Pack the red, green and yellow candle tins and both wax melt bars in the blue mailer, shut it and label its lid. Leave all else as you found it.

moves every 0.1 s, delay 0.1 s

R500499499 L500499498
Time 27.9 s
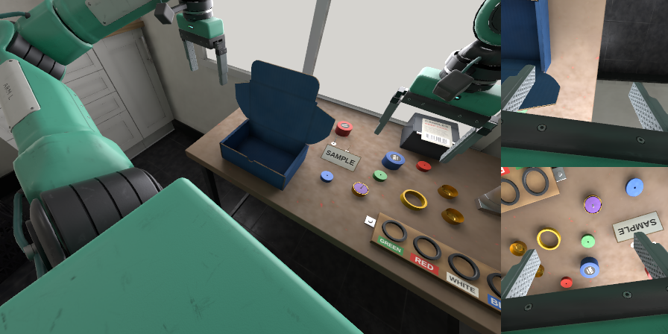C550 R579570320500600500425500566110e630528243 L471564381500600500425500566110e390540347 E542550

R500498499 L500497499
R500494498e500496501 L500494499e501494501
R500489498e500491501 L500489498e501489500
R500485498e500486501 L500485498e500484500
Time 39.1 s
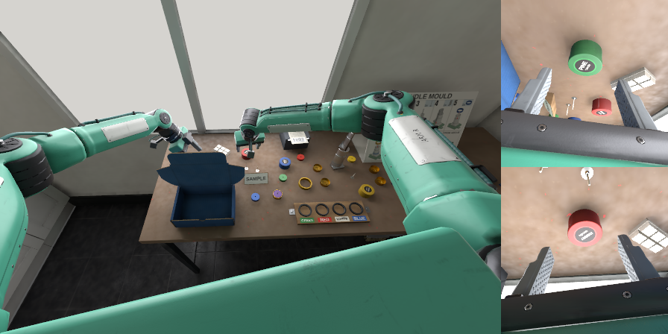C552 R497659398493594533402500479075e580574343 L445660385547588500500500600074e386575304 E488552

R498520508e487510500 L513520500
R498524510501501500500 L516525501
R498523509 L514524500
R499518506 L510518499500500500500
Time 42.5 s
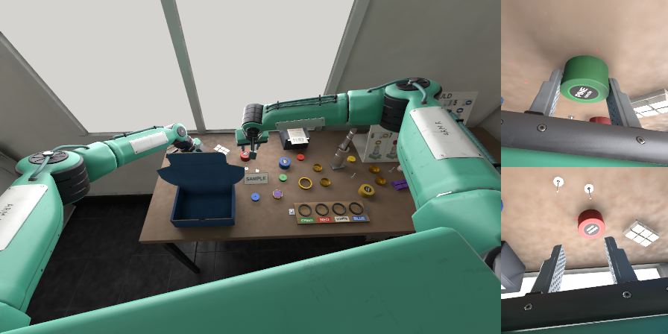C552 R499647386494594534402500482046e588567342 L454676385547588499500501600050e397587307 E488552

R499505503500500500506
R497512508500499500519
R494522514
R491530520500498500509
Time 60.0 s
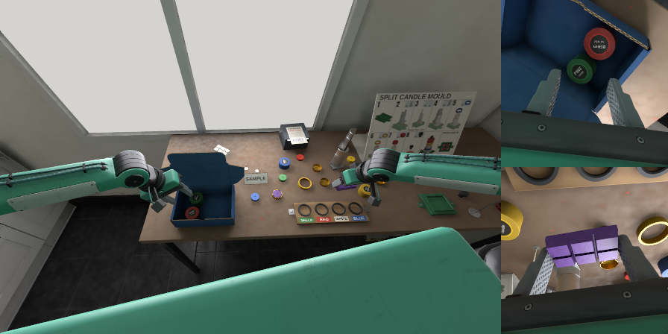C552 R586658351495594534401501484074e654562280 L441648331529594515411533468054e352571272 E488552

R445497489500501500500e479508544 L489489493487493486500
R445496490500501500500e475509546 L488489494487493487497
R446497490500502500500e472510546 L488489496488492487500
R447497490 L489487498488492487500
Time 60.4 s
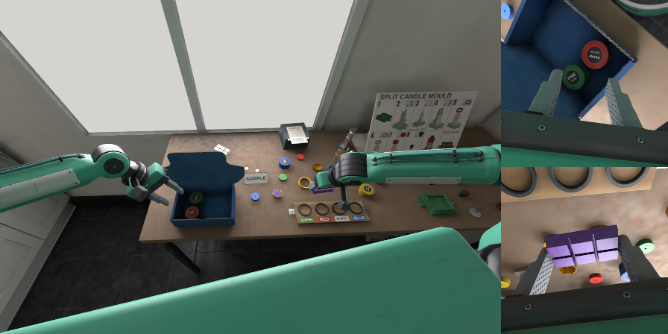C552 R563657347495594534401500486074e646564297 L437643328546589502423541452051e348570264 E488552

R446497489500501500500 L489487501487493487500
R446497490500501500500e460514544 L490487503488493487500
R446497490500502501500e456513542 L490486507488492487500
R447497490e451513539 L491486508488492487497
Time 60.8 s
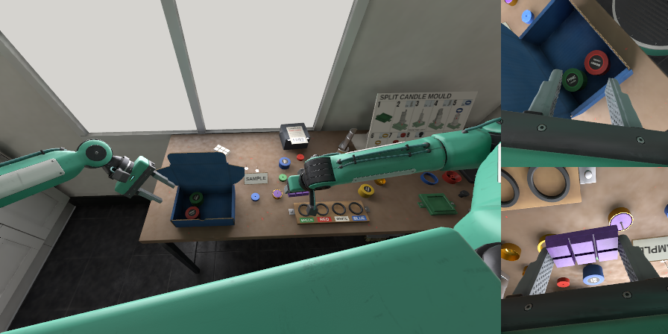C552 R540656343496594534401500488074e631570316 L432638329563577493438545435051e346572259 E488552

R447497490500501500500e448514536 L494487508488493487500
R447497490500501500500e446515532 L496490508488493487500
R447498490500502500500e443513529 L497491508488493487500
R447497490 L497490508488492487497
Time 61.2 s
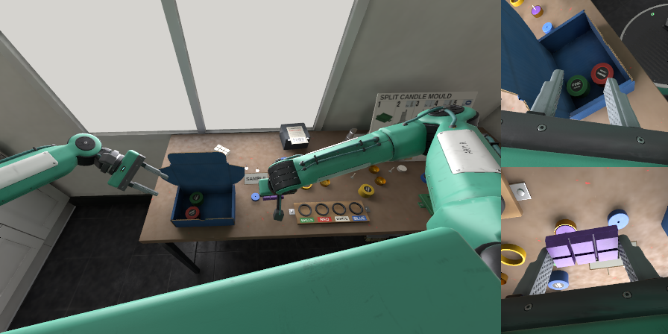C552 R517655339497594534400500491074e609576332 L429633333578561488455542421048e347575258 E488552

R447497490500501500500 L497490508487492487500
R448497490500501500500e443512515 L498490509488493487500
R448497490500502501500e443510511 L499490510488493487500
R448497490e443509508 L498490511488492487500e507518503
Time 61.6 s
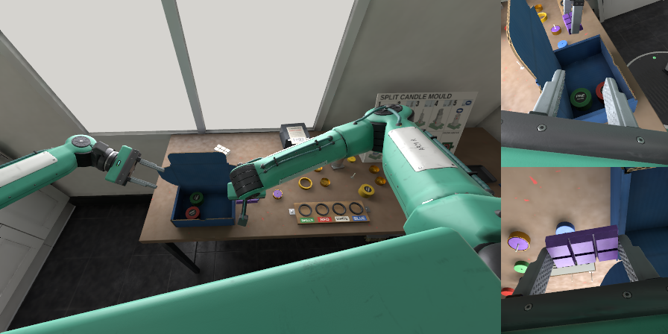C552 R494654335498594534400501493074e585582341 L428629338590542488472534410045e348579259 E488552

R447499490500501500500e442509504 L498489513488492487500e508526501
R450501491501501500500e446510500 L498489513488493487497e510529501
R461511492e458513496 L498489514488493487500e511529501
R476522494500501501500e474515494 L498489514488492488495e511528500
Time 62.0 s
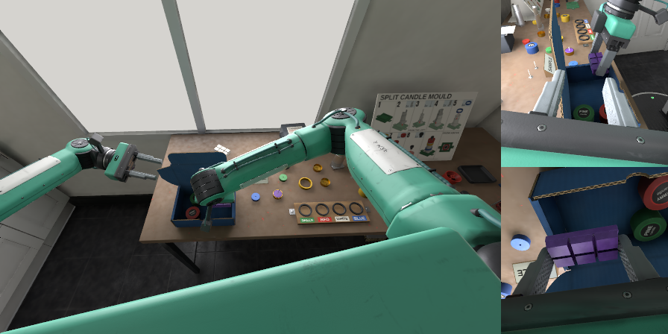C552 R471655331499594534400501495074e560586343 L427625343597522492488520403042e352588260 E488552

R489528497 L499489515488492488500e512526501
R498530499 L499490515489493488500e512522502
R502531499 L499492512492495490500e510518503
R502528499 L499494508494496494500e507512502
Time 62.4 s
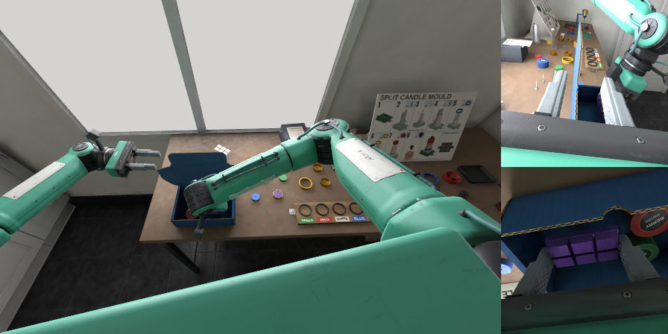C552 R466668330499594534400500496074e553592340 L425621350600503501500504400040e356599259 E488552

R501519500 L500496503497498497500
R501512499
R501505499 L502499499
R501501499
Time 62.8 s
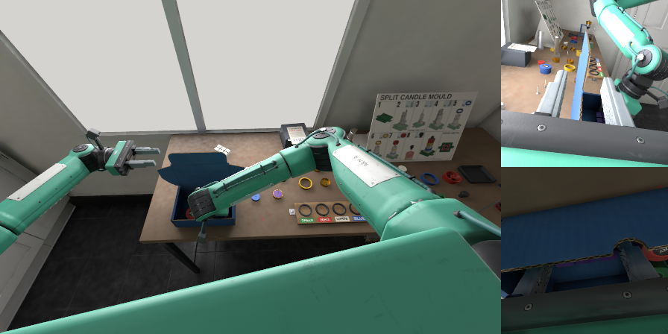C552 R467676330499594534400500496074e553597338 L425620351600499503503500400040e357602259 E488552

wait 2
R501499499
hold
R502499499 L502499499
R503500499 L503499499
hold
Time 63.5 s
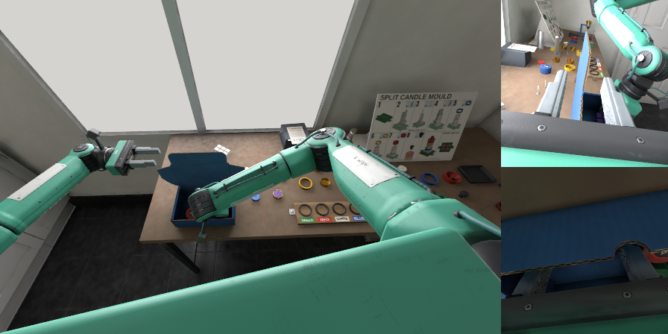C552 R467676330499594534400500496074e553598338 L425620352600499503503500400040e357602259 E488552

hold
hold
R501499500500500500510
R501499500500500500509
hold
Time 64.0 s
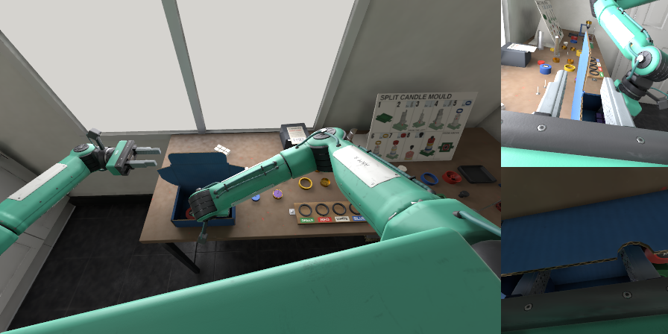C552 R467676330499594534400500496084e553598338 L425620352600499503503500400040e357602259 E488552

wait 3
R501495499
R501486499
R501474500
R501461500e501480508
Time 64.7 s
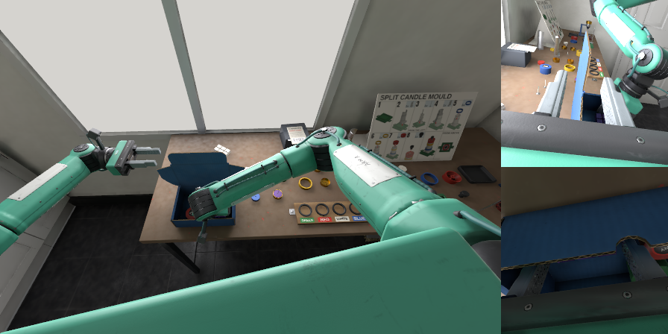C552 R467674330499594534400500496083e553597338 L425620352600499503503500400040e357602259 E488552

R502452501500499500500e502473510
R501446502501496500500e505469511
R502445503501493500497e507468510
R502446504501491500500e508467509
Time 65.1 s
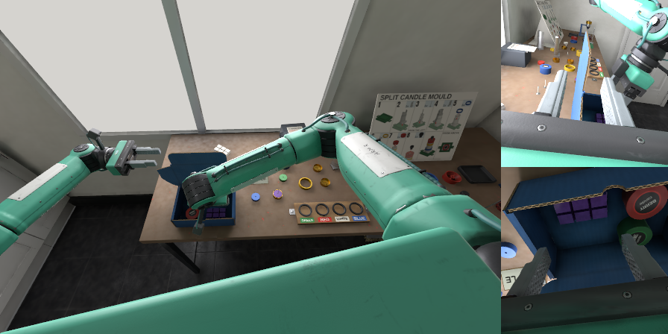C552 R467654331497594535400500494083e555586342 L425620352600499503503500400040e357602259 E488552

R502445506501490501500e511466508
R502445507501490501500e511468506
R503446510502490501496e514467505
R503450516502489501500e515467503
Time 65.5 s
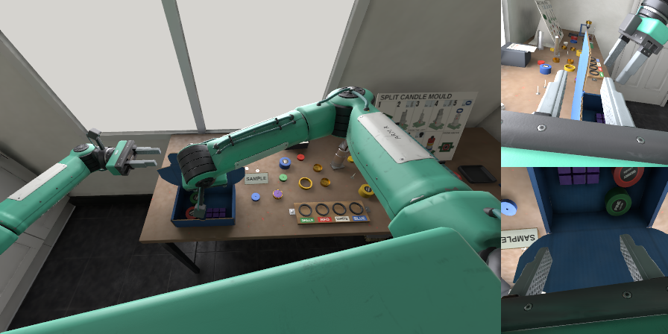C552 R468631333492593535402499479080e559572346 L425620352600499503503500400040e357602259 E488552

R503455525502488501500e519473501
R504464536501487501500e525479500
R505476545501487501496
R504489550502489501500
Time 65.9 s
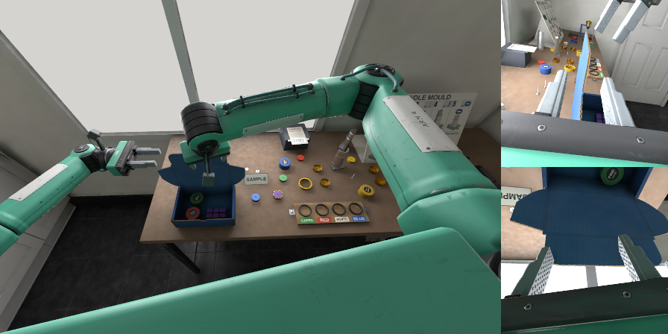C552 R468612344484592535407499462076e568559347 L425620352600499503503501400040e357602259 E488552

R503500552502490501500
R504512550502490501500e513508498
R504519548502491501497e510512498
R504526545502491501500e503515499
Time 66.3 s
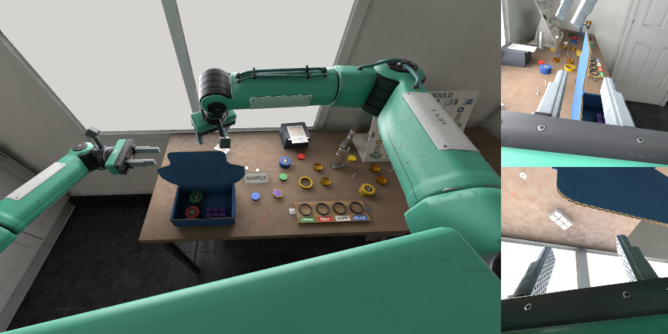C552 R470611366478591534415498448072e575559345 L425619351600499503503500400040e357601259 E488552

R504534541501491501500e500519499
R503537538502489501500
R502540535502488501496
R502544531502488501500
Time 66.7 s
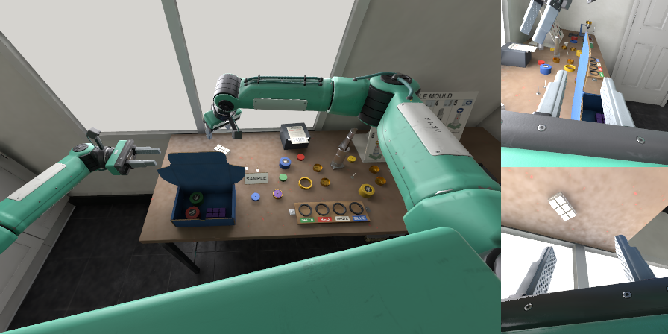C552 R471624385472590532423499436069e577566345 L425620351600499503503500400040e357602259 E488552

R502545528502489502500
R501546526502490502500e488525497
R501546524502491501497
R501543521502491501500
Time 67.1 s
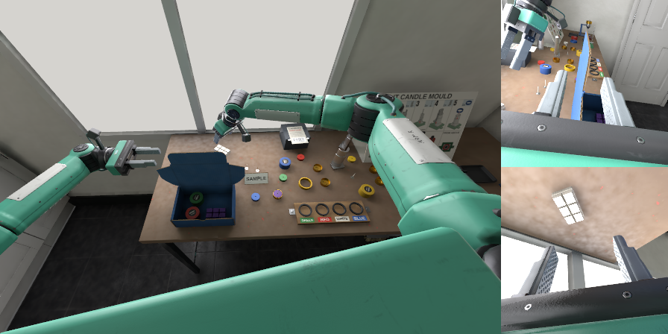C552 R471643398465589529435499424065e574577343 L425620351600499503503500400040e357602259 E488552

R501538517501492501500
R501527512501495500500
R501517506501497500500
R501506501
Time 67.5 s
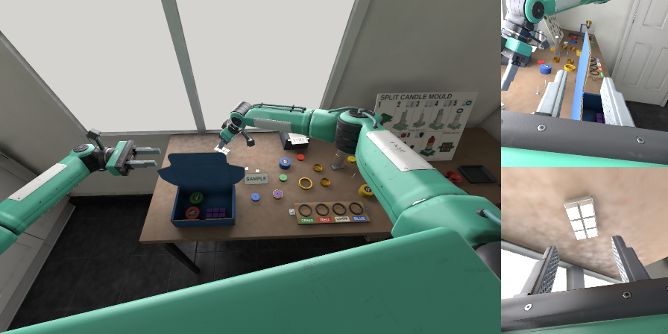C552 R471659406462589526444500417062e568587342 L425620351600499503503500400040e357602259 E488552

hold
hold
hold
R498505500
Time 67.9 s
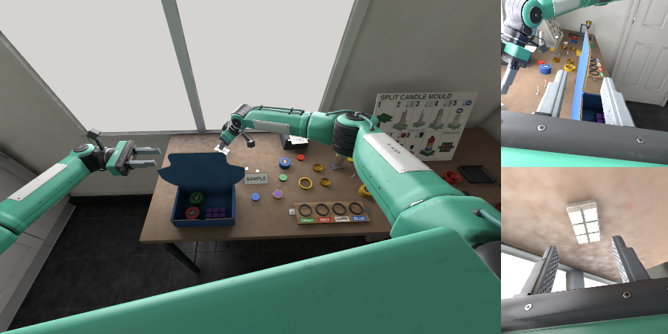C552 R471661407461588526445500416062e567588342 L425620351600499503503500400040e357602259 E488552

R495511502
R491519504500499500500
R489523505
R490522504e474512495
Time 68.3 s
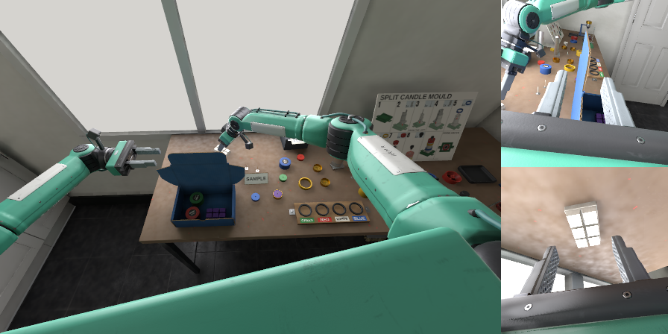C552 R469666409461589525445500416062e563591341 L425620351600499503503500400040e357602259 E488552

R492516504e478508495
R495512503501500501500e482508496
R497510501
R498506501
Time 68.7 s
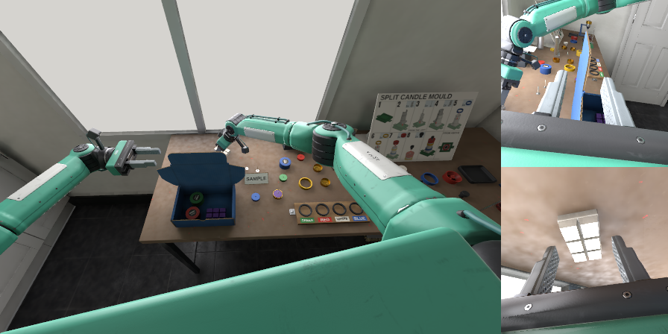C552 R465674410461588525446500416062e555595339 L425620351600499503503500400040e357602259 E488552

R499503501
R500501500
hold
hold
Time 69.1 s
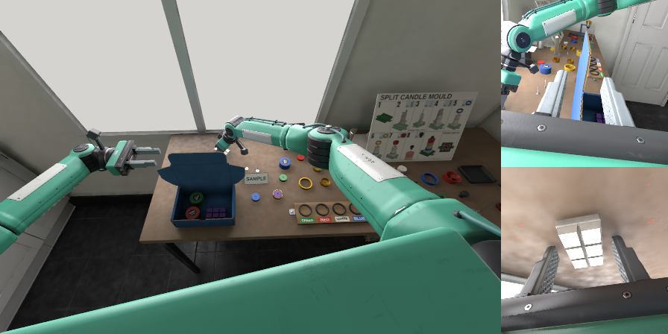C552 R464677411460588526446500416062e552596338 L425620351600499503503500400040e357602259 E488552

R501499498500500500472
hold
hold
hold
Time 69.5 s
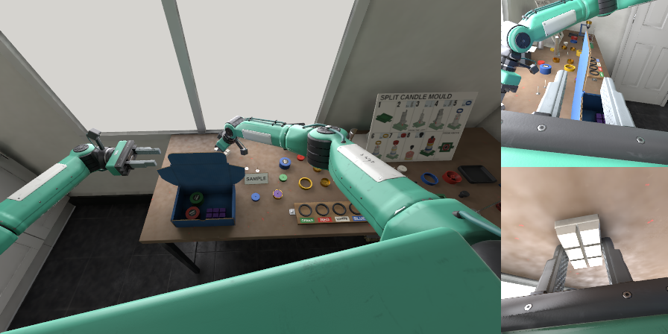C552 R464677411460588526446500416040e552596338 L425620351600499503503500400040e357602259 E488552

hold
R501499499500500500493
R501499499500500500504
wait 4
R502490499
R503480498
R507466495
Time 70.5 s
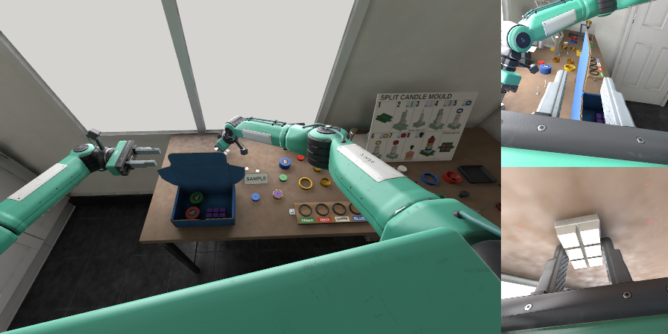C552 R464676411461588525446500416039e552596338 L425620351600499503503500400040e357602259 E488552

R514459489500499500500
R526465479500496500500e544480506
R537477471499493500500e553485501
R543487467499492501500e556492495
